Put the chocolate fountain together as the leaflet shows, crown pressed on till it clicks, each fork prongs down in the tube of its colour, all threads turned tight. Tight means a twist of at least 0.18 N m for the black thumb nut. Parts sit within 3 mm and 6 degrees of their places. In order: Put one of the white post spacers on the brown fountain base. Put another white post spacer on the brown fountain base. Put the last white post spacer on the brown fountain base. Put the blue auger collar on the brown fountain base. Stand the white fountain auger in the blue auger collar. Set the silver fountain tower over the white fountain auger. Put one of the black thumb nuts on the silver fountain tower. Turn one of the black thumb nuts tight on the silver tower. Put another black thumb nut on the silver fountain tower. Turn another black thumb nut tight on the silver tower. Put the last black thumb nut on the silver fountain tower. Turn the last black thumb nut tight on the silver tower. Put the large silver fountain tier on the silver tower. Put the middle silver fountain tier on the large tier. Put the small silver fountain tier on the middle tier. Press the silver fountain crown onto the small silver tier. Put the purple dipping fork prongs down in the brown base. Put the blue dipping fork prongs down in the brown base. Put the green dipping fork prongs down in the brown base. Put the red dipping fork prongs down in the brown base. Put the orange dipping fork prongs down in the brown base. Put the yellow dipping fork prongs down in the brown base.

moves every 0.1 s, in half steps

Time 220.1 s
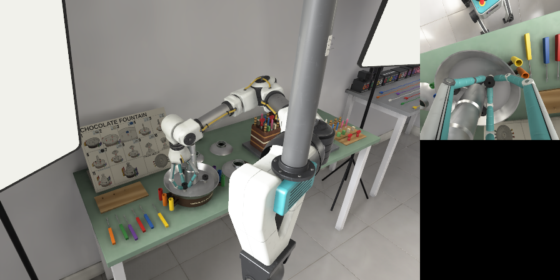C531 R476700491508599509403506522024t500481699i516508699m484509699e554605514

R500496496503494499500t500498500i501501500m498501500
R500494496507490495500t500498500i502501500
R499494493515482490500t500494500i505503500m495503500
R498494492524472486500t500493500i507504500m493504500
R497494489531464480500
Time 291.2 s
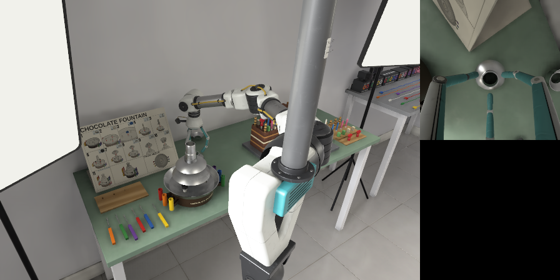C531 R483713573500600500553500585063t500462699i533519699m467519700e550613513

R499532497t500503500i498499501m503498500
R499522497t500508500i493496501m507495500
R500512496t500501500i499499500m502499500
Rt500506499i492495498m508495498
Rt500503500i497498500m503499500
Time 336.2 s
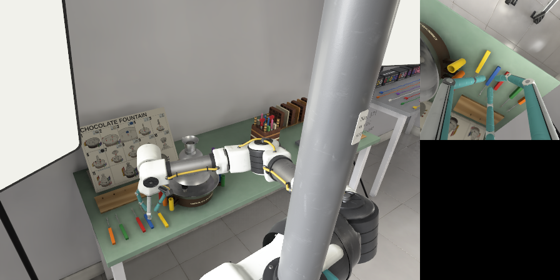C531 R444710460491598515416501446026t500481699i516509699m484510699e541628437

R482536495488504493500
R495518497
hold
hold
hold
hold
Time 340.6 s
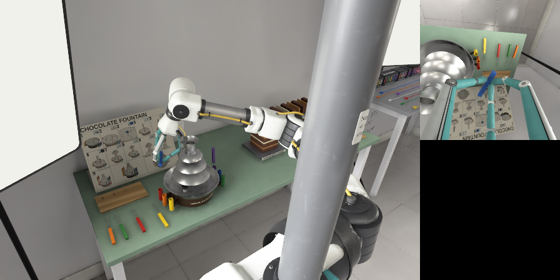C531 R459652473465593513406465495008t500486699i505506697m494506697e571609443

R606402578467574564500
R610422582459572567500e666520458
R612444583454570568500e657516449
R612462583449566570500
R609482584441560571500
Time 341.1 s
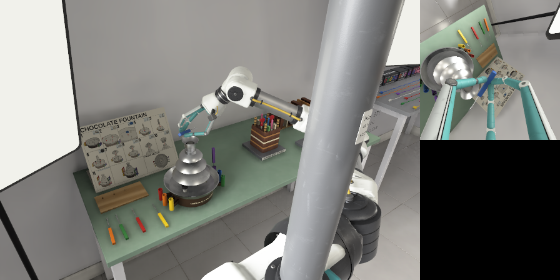C531 R480635491432571517446435553008t500486699i505506697m494506697e604613434

R609500584436554572500
R608520586431548572500
R608542586430542571500
R608566586426536569500
R598592580430528567500
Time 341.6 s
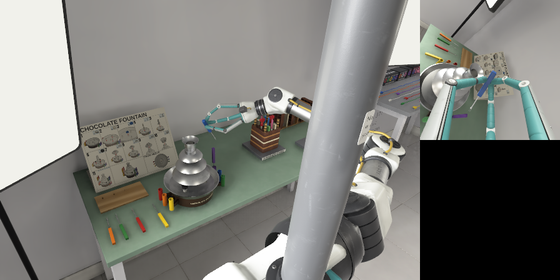C531 R502639510409536517502461592008t500486699i505506697m494506697e623618423

R585614571436520559500
R563624552452512547500e454602505
R540622531467506532500e444610504
R523604512482502517500e445602497
R511576501491502509500e456578497
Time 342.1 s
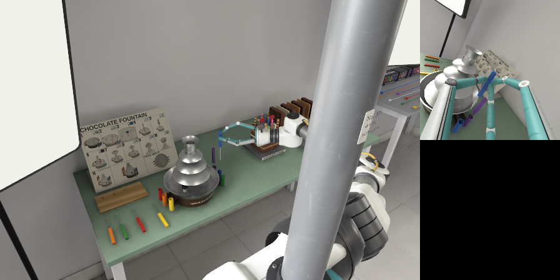C531 R515663522402512518518498598008t500486699i505506697m494506697e615637422

R504544497e468552496
R500520496
hold
hold
Ri495492497m505494498
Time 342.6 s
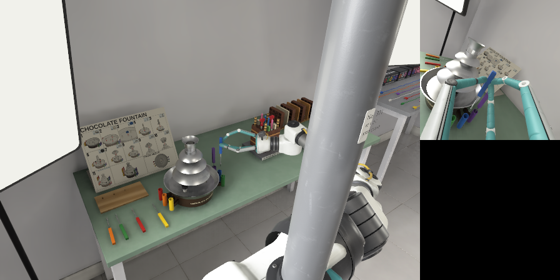C531 R516669522402511519519500598008t500486699i505506697m494506697e613643421

hold
hold
hold
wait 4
R500494496
hold
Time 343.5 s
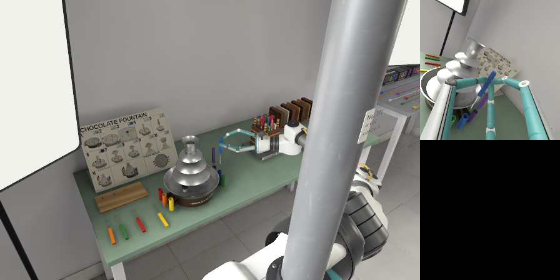C531 R516669522402511519519500598008t500486699i506506697m494506697e613643421

hold
Ri494493497m506493497
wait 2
R497506496
R497518496499500502500
R497534496
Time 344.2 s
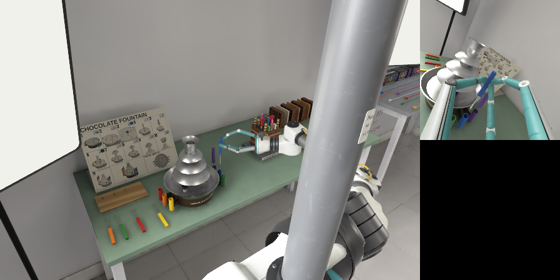C531 R516670522402511519519500598008t500486699i505506697m494506697e612644421

R497546496
R497554496
R493556496498500499500
R490554497499500497500
R490548497
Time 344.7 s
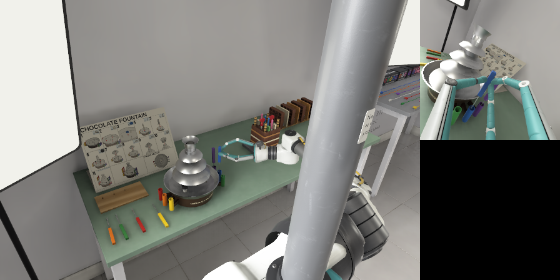C531 R515682522402510518518501598008t500486699i505506697m494506697e606649422

R493540496
R496532495
R498518495
hold
hold
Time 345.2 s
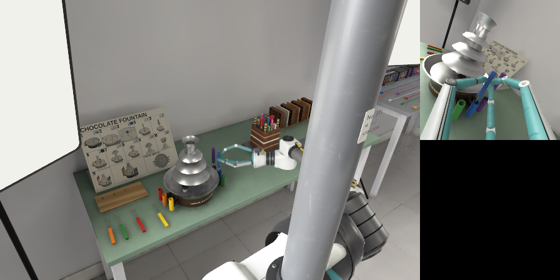C531 R514688522402511518518501598008t500486699i506506697m494506697e602652422

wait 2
Rt500505499i497497499m503497499
Rt500501500i500500501m499500500
Rt500499500i501500500m499500500
R499498497t500499500i501501500m498501500
Rt500498499i502501499m497501500
Rt500498499i502501499m497501500
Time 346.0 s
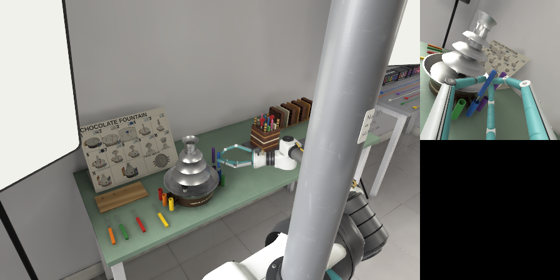C531 R514689522402511518518501598013t500483699i508508698m492508697e602652422

Rt500493500i509503501m491503501
Rt500495501i510503502m491503502
Rm492502502
Ri504501501m495501501
hold
